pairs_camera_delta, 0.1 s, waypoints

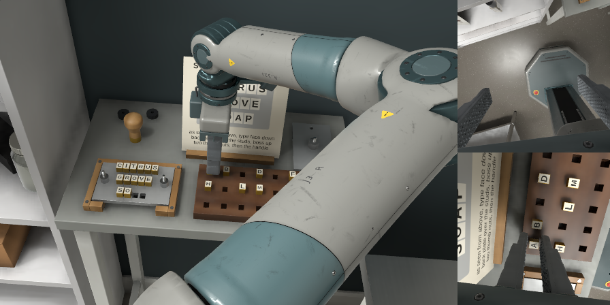R -28 19 906, -6 70 72, -5 71 -70, 19. L -444 -50 541, -6 70 72, 98 17 -9, 128. Camera 1611, 6 -69 -72

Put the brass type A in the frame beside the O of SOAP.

R: position x=-1 y=+9 z=+9 rotation rx=+0.3 ry=+0.0 rz=-0.3 | L: position x=-1 y=+0 z=+0 rotation rx=+0.0 ry=-0.1 rz=-0.2
